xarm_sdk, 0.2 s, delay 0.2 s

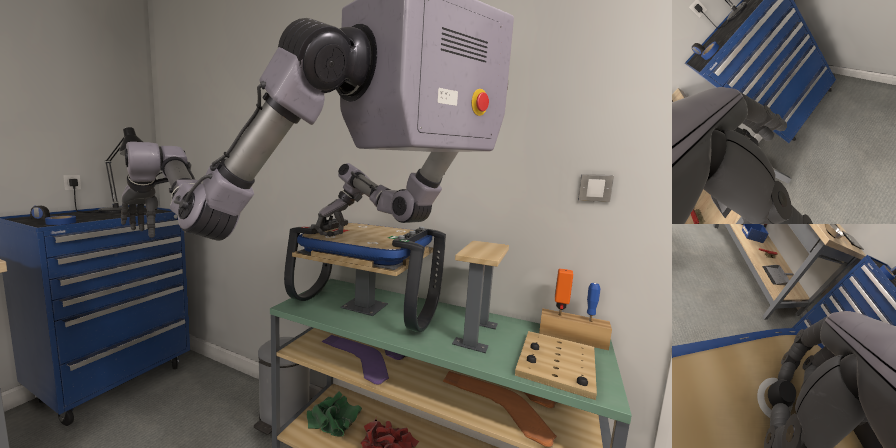R 570 -159 994, 0 0 -100, 49 87 0, 10, tips 15 27 109, 22 61 109, 5 43 68, -12 41 61, -27 38 55. L 592 424 1066, 0 0 -100, -100 0 0, 96, tips 15 12 123, 26 -105 124, 5 -106 125, -16 -106 122, -40 -102 103. Base. Camera -519 555 1263, 81 -55 -17, -56 -83 2
right.set_servo_cartesian([570.4, -158.7, 993.7, -180.0, -0.1, 150.4])
right.set_gripper_position(91)
right.move_thumb(15.1, 26.7, 108.9)
right.move_index(22.1, 60.7, 109.2)
right.move_middle(5.0, 43.2, 68.5)
right.move_ring(-11.5, 41.3, 60.7)
right.move_little(-27.3, 38.4, 55.3)
left.set_servo_cartesian([592.3, 424.1, 1065.8, -180.0, 0.0, -89.9])
left.set_gripper_position(850)
left.move_thumb(15.0, 12.0, 123.1)
left.move_index(25.9, -105.4, 124.4)
left.move_middle(5.0, -106.2, 125.3)
left.move_ring(-16.1, -106.4, 121.7)
left.move_little(-39.7, -102.0, 103.2)
base.move(0.0, 0.0, 0.0)

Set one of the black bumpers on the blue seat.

right.set_servo_cartesian([570.2, -158.7, 990.6, -180.0, -0.1, 150.3])
right.set_gripper_position(102)
right.move_thumb(15.0, 25.7, 108.9)
right.move_index(22.1, 61.7, 109.2)
right.move_middle(5.0, 43.2, 68.4)
right.move_ring(-11.4, 41.3, 61.3)
right.move_little(-27.1, 38.5, 55.2)
left.set_servo_cartesian([592.3, 424.0, 1065.8, -180.0, 0.0, -89.9])
left.move_thumb(15.0, 11.9, 123.1)
